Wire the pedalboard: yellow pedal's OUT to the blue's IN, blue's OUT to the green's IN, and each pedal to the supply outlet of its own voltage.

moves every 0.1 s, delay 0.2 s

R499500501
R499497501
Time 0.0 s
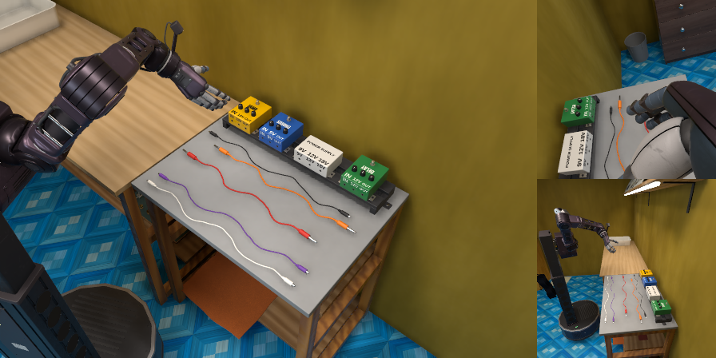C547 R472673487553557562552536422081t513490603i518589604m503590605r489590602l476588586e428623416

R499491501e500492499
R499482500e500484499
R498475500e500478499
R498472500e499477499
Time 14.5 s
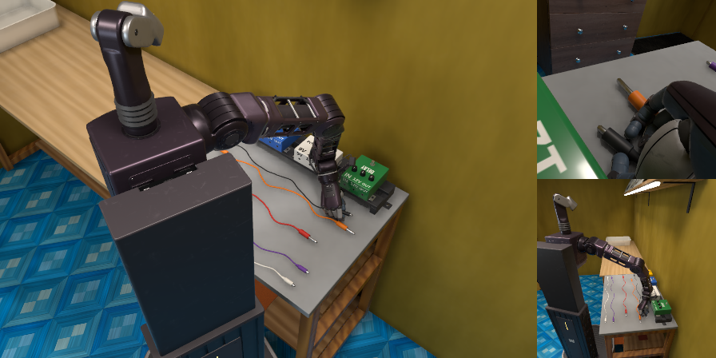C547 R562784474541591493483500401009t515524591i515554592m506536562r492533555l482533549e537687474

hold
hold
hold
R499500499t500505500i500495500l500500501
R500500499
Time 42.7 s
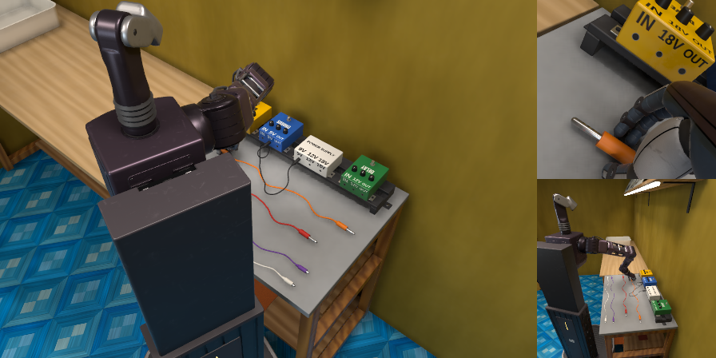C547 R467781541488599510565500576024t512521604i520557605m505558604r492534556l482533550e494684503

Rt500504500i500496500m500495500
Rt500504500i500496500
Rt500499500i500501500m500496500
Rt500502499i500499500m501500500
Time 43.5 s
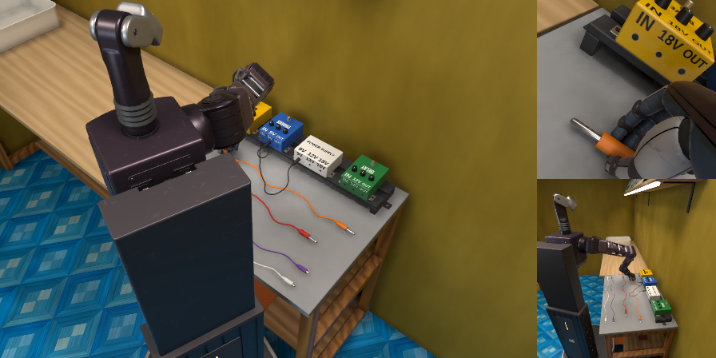C547 R467781541488599510565500576011t513528604i520552606m505552605r492534555l482533550e494684503

Rr500500498l501500498
Rr500500498
Rr500500498l500500498
hold
R499497499r500500498l500500498
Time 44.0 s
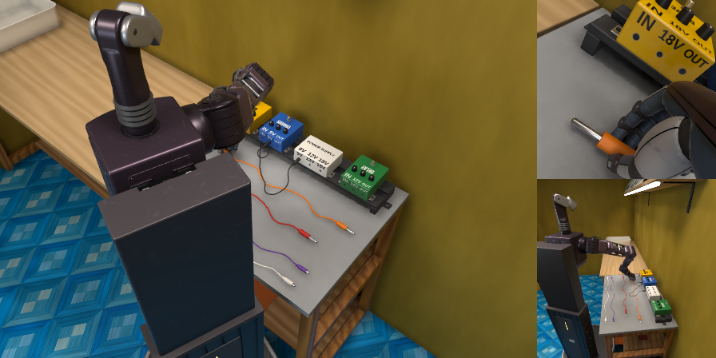C547 R467781541488599510565500576010t512530604i520551605m505552604r492534551l483533547e494684503

R500490499
R502478497502503503500
R505466494504507508500r499501498l500501498
R511462489506515513500
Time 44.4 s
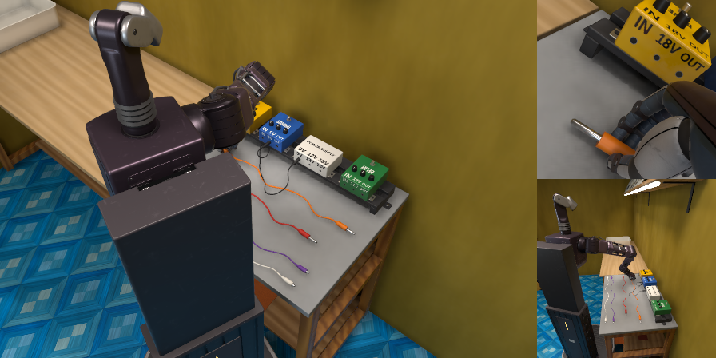C547 R467777541487599511566500575010t512529604i520551605m505552604r492534550l482533545e497681503

R518465484508525516500
R522473480507533517500
R523481478506536516500e527493489
R523488478504537514500i498489496r500501499l500501500e519496491
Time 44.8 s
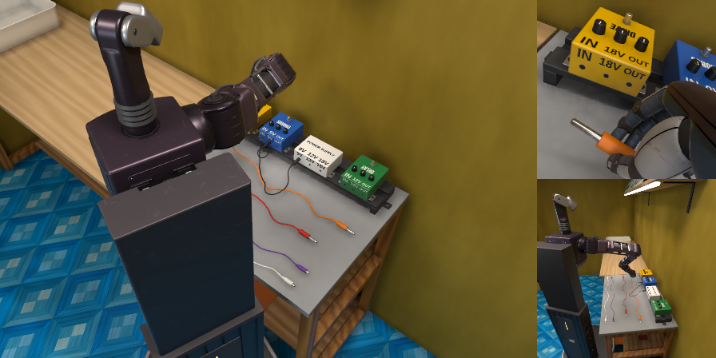C547 R473763536473593526585510553010t512529604i520551605m505552604r491534548l482534543e511675500

R522493478502537512500
R523496478500537511500
R524498479498536510500
R524500480496535510500
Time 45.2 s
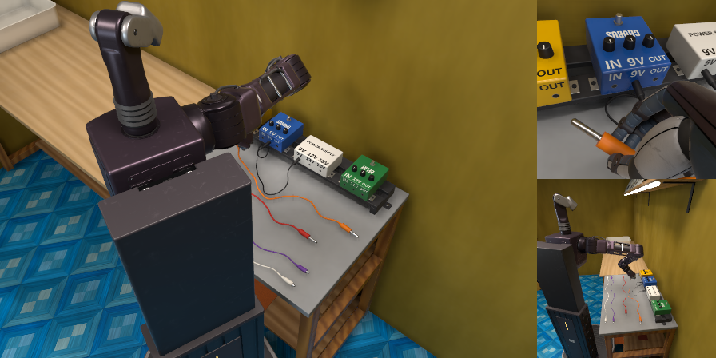C547 R483759528475586544597525505010t512529604i519551605m505552604r491535547l482535543e519674496

R523503482494533511500
R524507484492530513500
R525512487490526515500
R523515493490519514500
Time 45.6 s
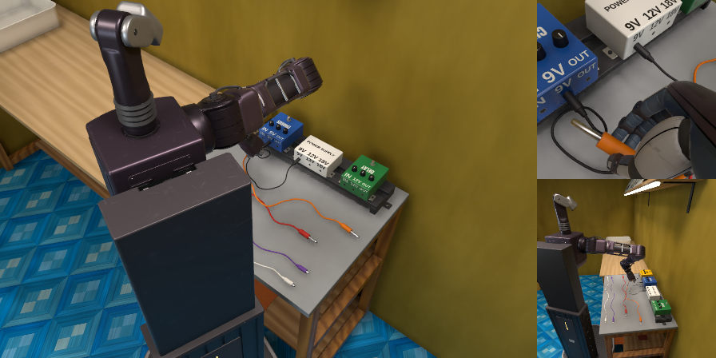C547 R492760521483586548586537464010t512529604i519551605m504552604r491535547l482535543e524673493

R517517499492510510500
R509514503495503506500
R503507502
hold
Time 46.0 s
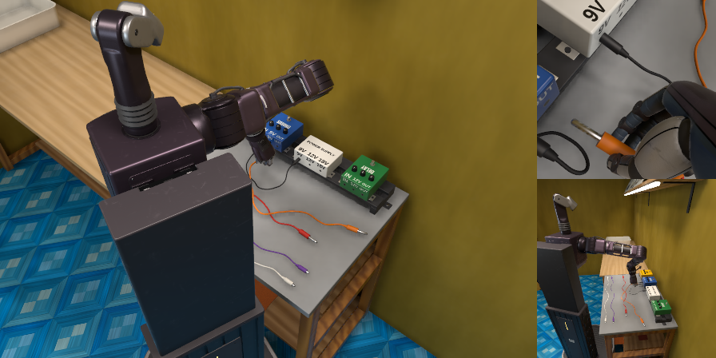C547 R500767519478589541568544441010t512529604i519551605m504552604r491535547l482535543e530671488

hold
hold
hold
R504499504
R507498508
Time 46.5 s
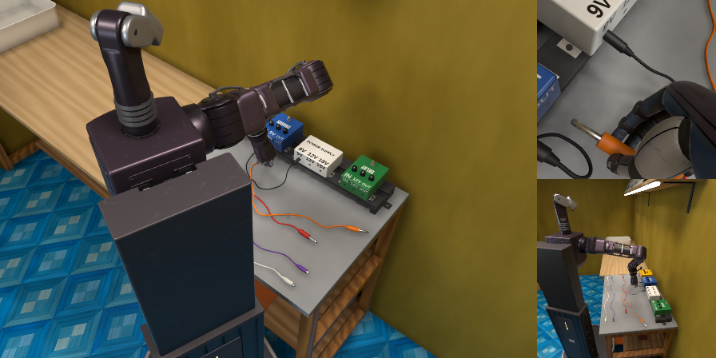C547 R501768520477589540568544441010t512529604i519551605m504552604r491535547l482535543e530672488

R509498510
R508499509
R507500508
R505500507
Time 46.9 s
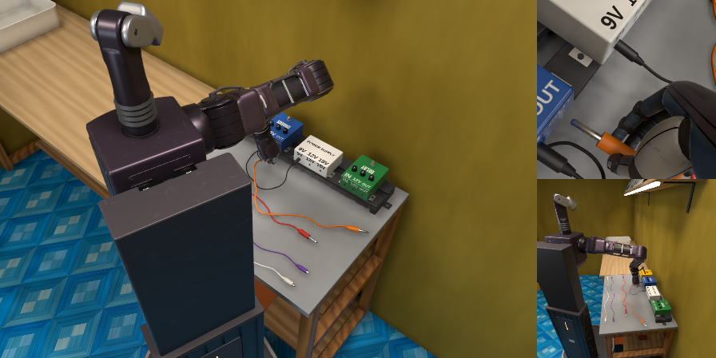C547 R504767523477589540568544441010t512529604i519551605m504552604r491535547l482535543e531671488

R503499504
hold
hold
hold
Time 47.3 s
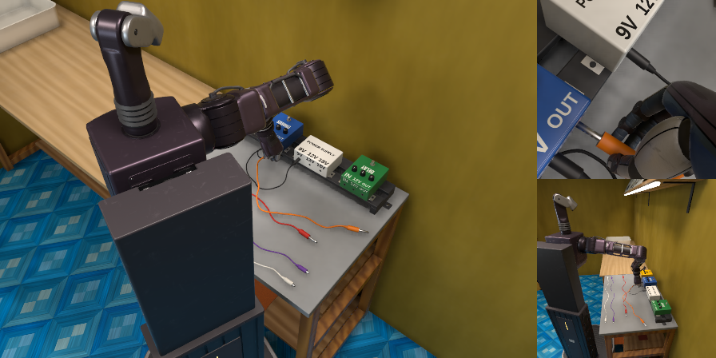C547 R506767525477589540568544441010t512529604i519551605m504552604r491535547l482535543e531671488

R500500500t504529486i498483493m500487494r500501500
R501500501t506537478i497478490m500482491
R503500504t506537477i497478489
R504499507t506538477m500481490
R505500508
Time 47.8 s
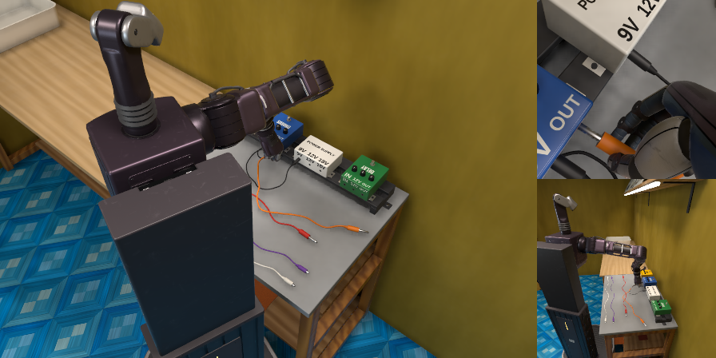C547 R506767526477589540568544441008t511530604i519551605m501551604r492536547l482535543e530671488

R506500509m503482490
R507500510500500500500
R507500511
R508500513
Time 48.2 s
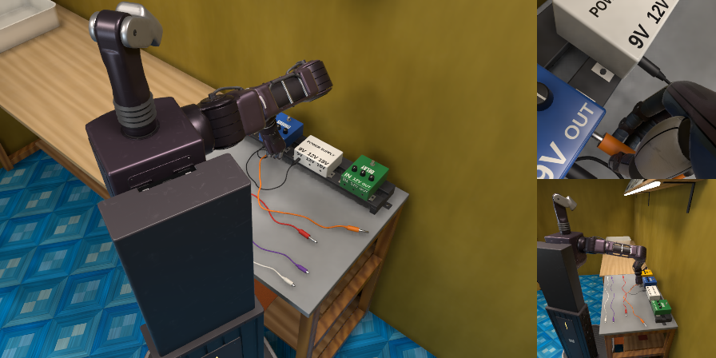C547 R508768528477589540567544441008t510530604i518551605m504551604r492536547l482535543e530672489

R508500513
R505500510
Rt509538475i498479490l500500499
hold
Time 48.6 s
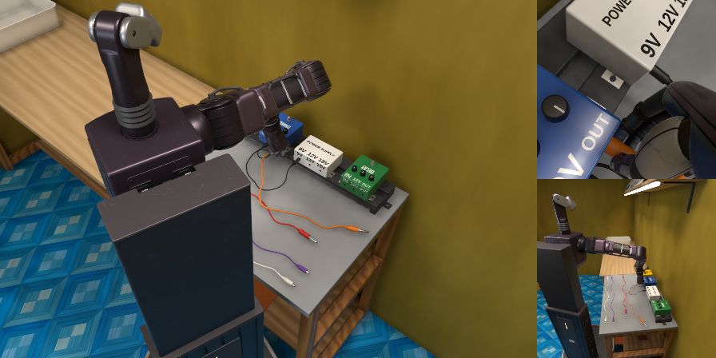C547 R510768531477589539567544440008t508530604i518551605m504551604r492536547l482535543e529672489

hold
R500500501
R497500496
R497500496
hold
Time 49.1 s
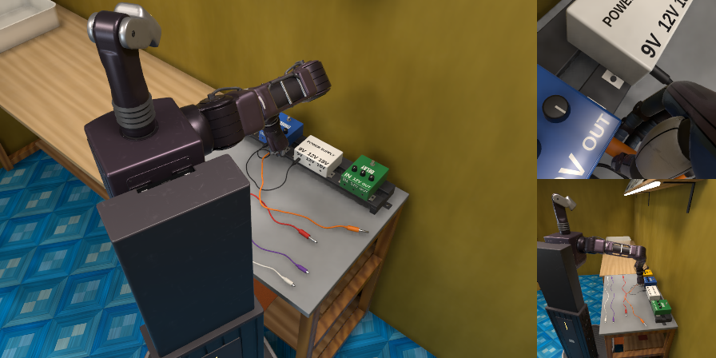C547 R510768531477589540567544440008t509531604i519551605m504551605r492536547l482535542e530672489

hold
R498499499t505531484i498484494m499486493
R499499500t501511496i499494498m500495498
Rt500499500i500501500m500501500
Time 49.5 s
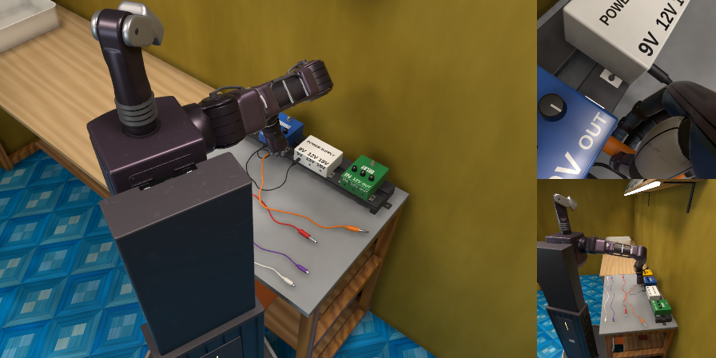C547 R510768530477589540567544441008t510530604i520551605m505552605r492536547l482535542e530672489

R499498498t500497500i499503500m501503500
R497491492501503498500t500496500i499504500m500504500
R495483482503507496500
R497481463505517491500t500495500i500501500m500501500r500500501l500500501
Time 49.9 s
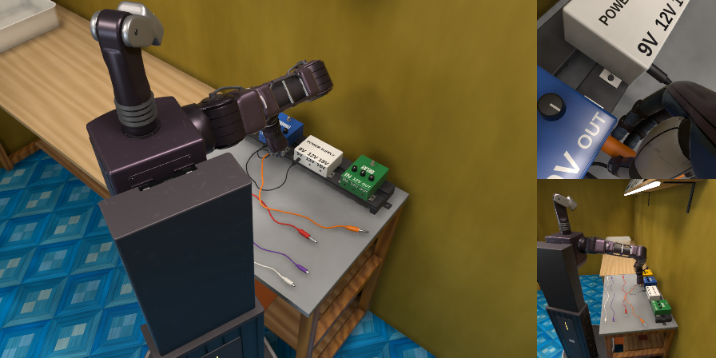C547 R510767530478589540567544441014t510528604i520553605m505554605r492536547l482535542e530672488

R499483446505527486500t501497500m500499500r500498503l501499504e508493494
R503489435503533483500t502498500i501500500r500497504l500499503
R505493435501533484500r500499504l501499505
R505497456500522490500r500500503
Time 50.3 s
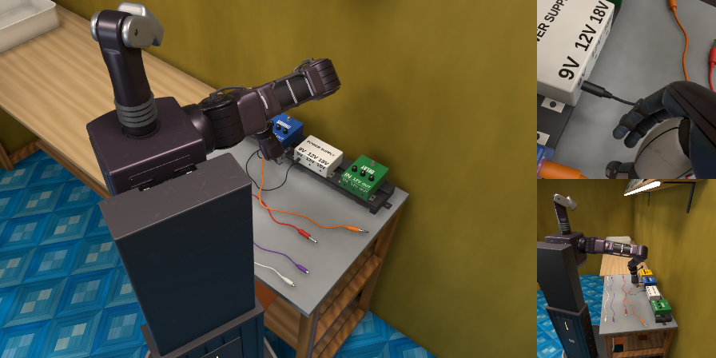C547 R510760510508587548552538423019t511523604i520555605m505555605r492534550l482534545e534668485

Rm501501500r500500503l501499503
R500500496499502499500l500499502
Rr500500502l500500501
R499500500r500500502l500500501
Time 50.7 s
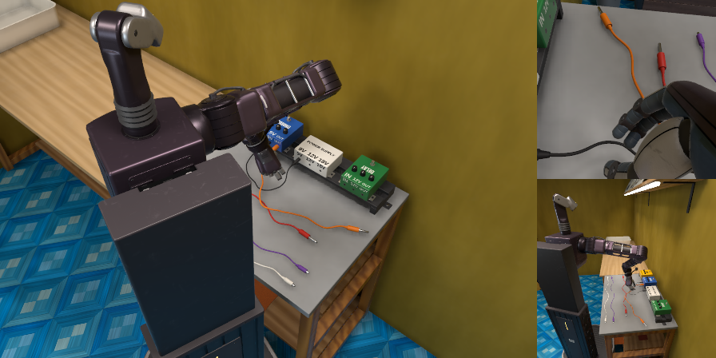C547 R512759499524586546539534415020t512523604i520555605m505556605r492534554l482533549e535669485

Rt501499501i500502501m500499500
Rt500492502i499510502m499494497
Rt500480502i497522501m498484482
Rt500472500i496528499m499483468
Rt501474497i494524496m501489465
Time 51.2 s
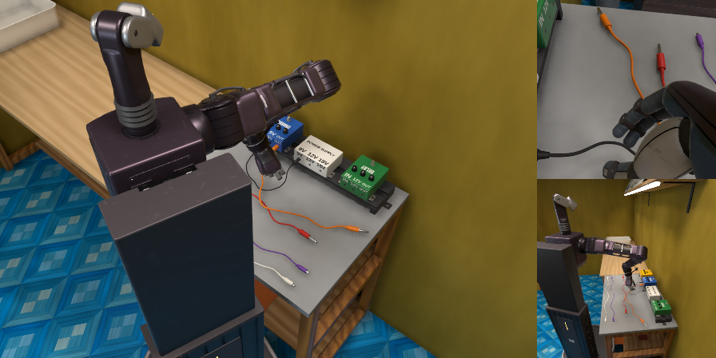C547 R512759499524586545539534415023t512521605i520558606m506554604r492534555l482533550e534669485

Rm502496476
Rt500492498m500498490
Rm500499495
hold
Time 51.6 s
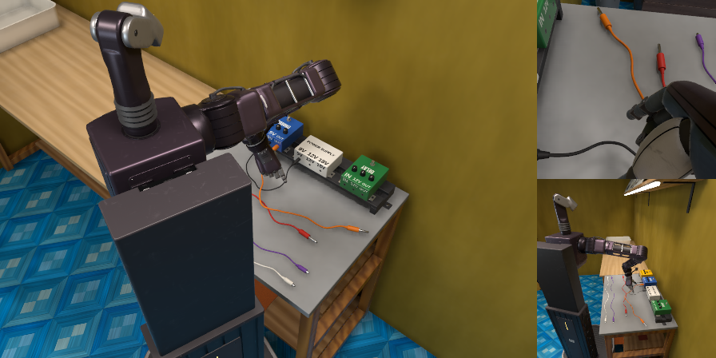C547 R512759499524586545539534415057t513492604i514586605m505537566r492534556l482533550e534669485

hold
hold
R503500472498514495500t500508501i499493498
R507501444496527491500t500512497i499488491
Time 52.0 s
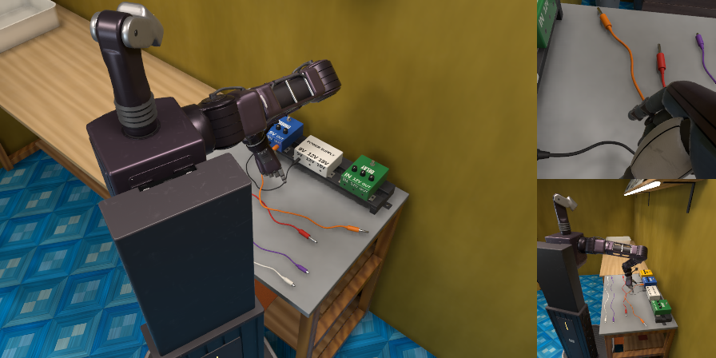C547 R512759499524586545539534415059t512489603i513586605m505536563r492534556l482533550e534669485

R509502429493533490500t500512494i500488490
R510504429491533492500t500512488i500490487
R511506429490533495500t501511489i501490493
R511507431490532497500t501512492i501489496
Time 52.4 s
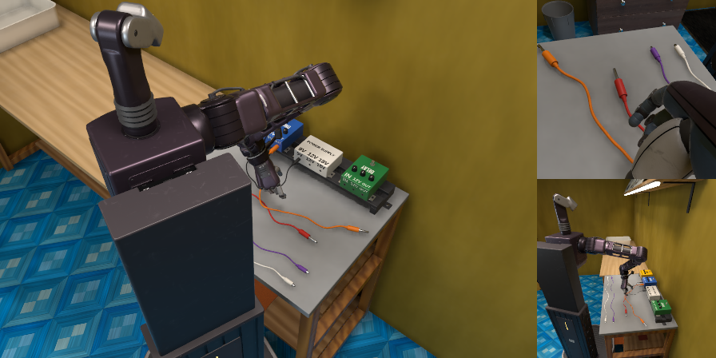C547 R516760474548584523506523403038t513504598i513571595m505536562r492534556l482533550e536671483

R511510430490532501500t501511496i501491499
R512513430490532504500
R511518434492530508500t500503500i501495500
R511524439495528511500
